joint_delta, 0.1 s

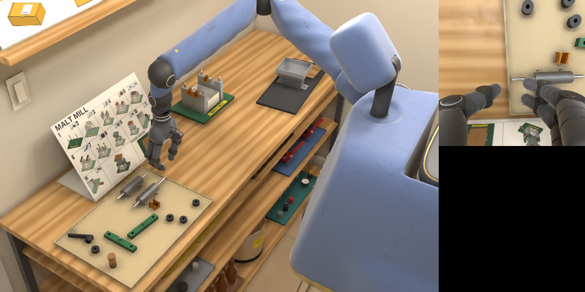R joints 108 24 -116 104 -69 11 86, 744 -67 109, 0 0 -100, 13 99 0, 34, tips 0 -29 176, 15 28 178, -15 27 178. Torso joints 665. Base. Camera -147 1031 1297, 41 -67 -63, -85 -53 1

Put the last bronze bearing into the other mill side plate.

R478452516501505480556501t500501500i500500500m500500500 T501 B500500500
